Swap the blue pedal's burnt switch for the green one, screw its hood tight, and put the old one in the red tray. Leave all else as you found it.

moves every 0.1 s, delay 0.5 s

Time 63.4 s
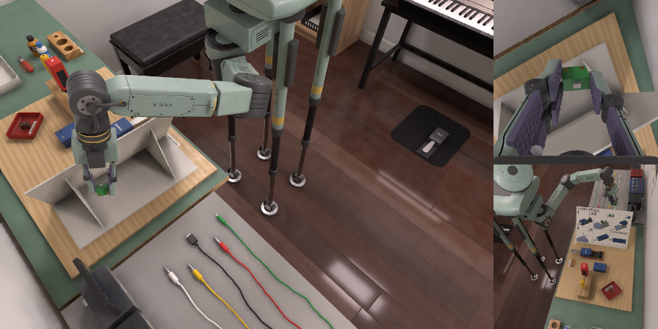C554 R410665361480596480406476476029e495644408

hold
R500500500500500500500
hold
hold
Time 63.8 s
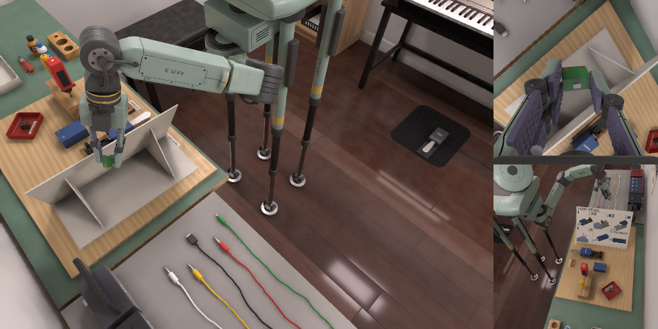C554 R416651370479595477403478495029e502638413

Re497507495
Re494515489
Re493516488
hold
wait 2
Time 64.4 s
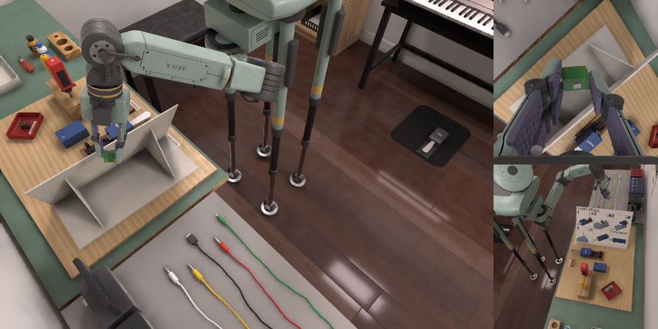C554 R417650371479595477403478496029e502637414

B500499500
B500495500
B500490500
B499485500
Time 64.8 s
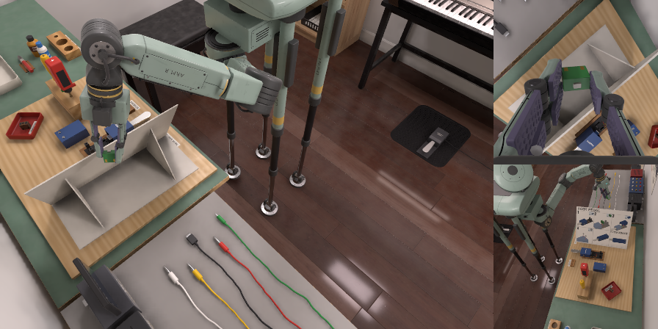C554 R417650371479595477403478496029e500642410

B499479500
B499474500
B499470500
B499466500
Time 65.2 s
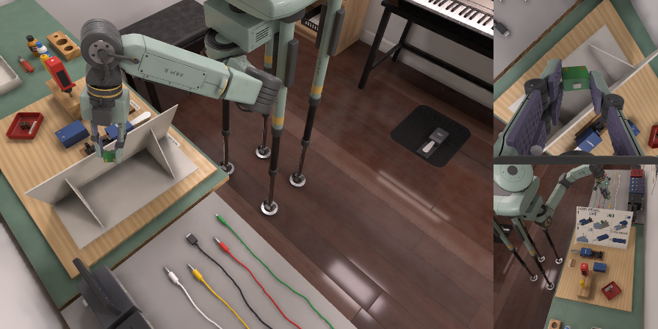C554 R416650372479595477403478496029e500642410

B499463501
B498461501
B498459500
B498459500
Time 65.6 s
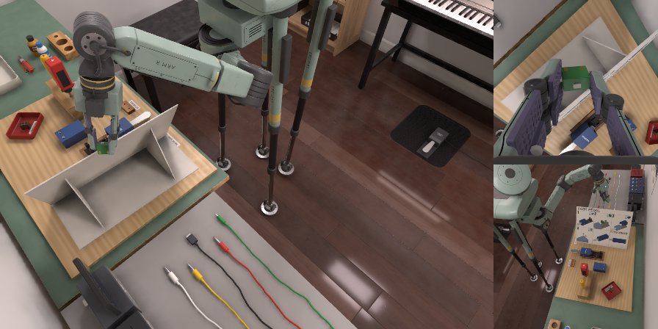C554 R410650378479595477403478496029e494642417

B499458500
B499460500
B498461500
B498463500
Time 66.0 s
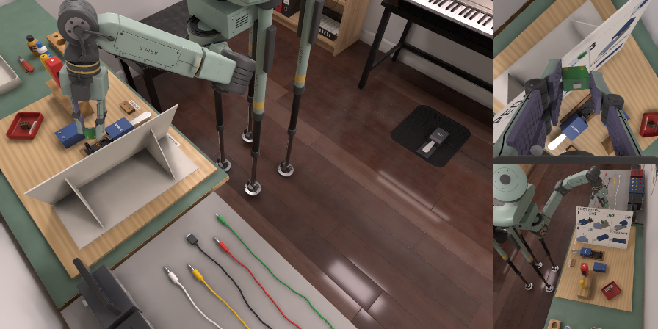C554 R400650390479595477403478496029e484642429

B499466500
B499471500
B499476500
B499480501
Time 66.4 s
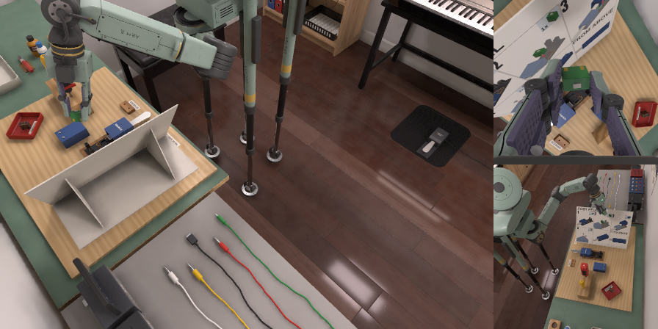C554 R388650404479595477403478496029e472642442

B499484501
B500490500
hold
hold
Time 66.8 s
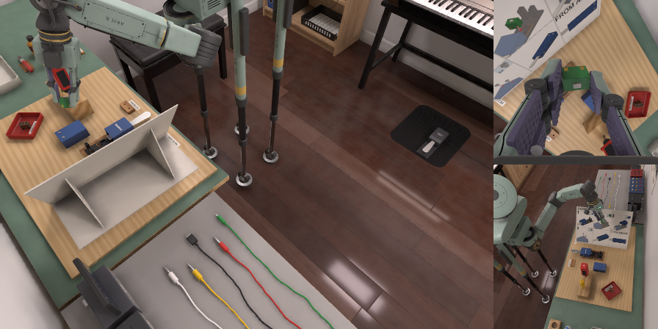C554 R378650415479595477403478496029e462642454

hold
hold
hold
hold
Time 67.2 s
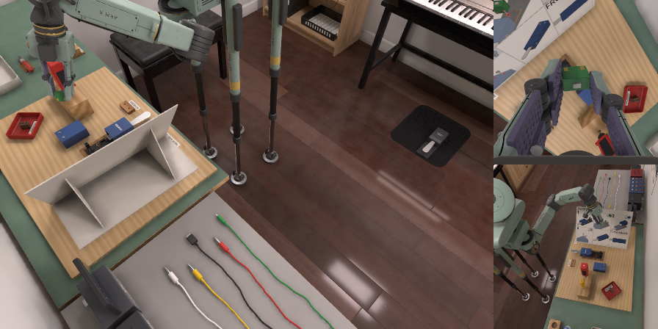C554 R374650421479595477403478496029e457642459

hold
R500507502502503499500
R499515505503507497500
R498525508505510495500
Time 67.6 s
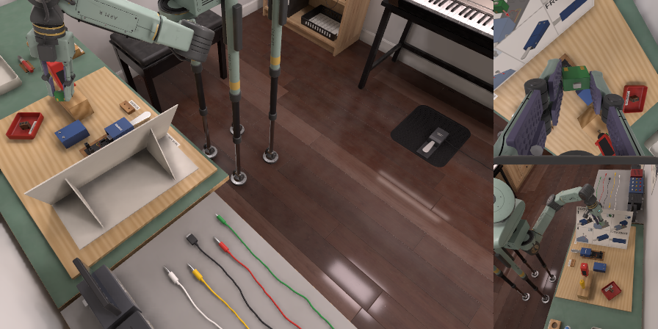C554 R374650420479595477403478496029e457642459

R497532510507513494500
R497535510508515493500e496515492
R498536511509516493500e497507496
R498535511509515493500e496507496
R498535511508515493500e495506496
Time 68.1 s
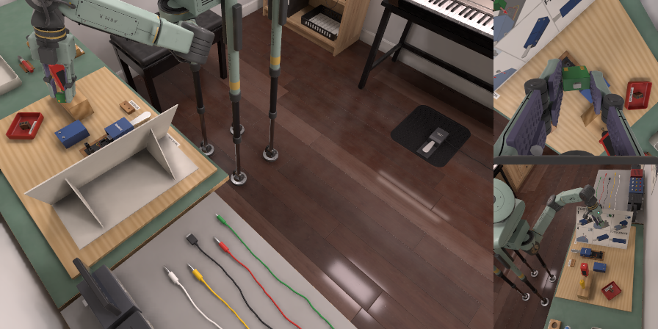C554 R374653421480596480402480500029e457644458

R498535511508515493500e494504497
R498534511508515493500e492509495
R498535511508516493500e491511494
R497536511508516493500e489505496
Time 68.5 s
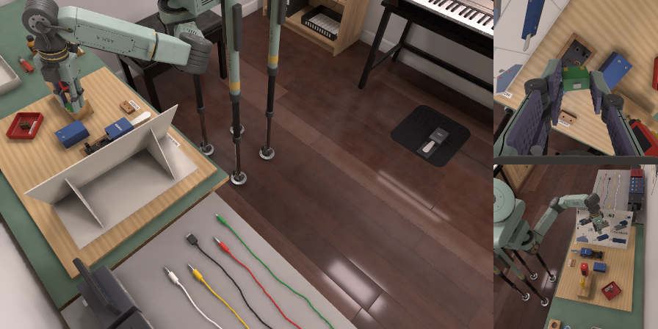C554 R372667426487599495403489520028e456649455

R498536511508515493500e488507495
R498533510508514493500e486507495
R498532509507514494500e487503497
R498530508506512495500e488505497
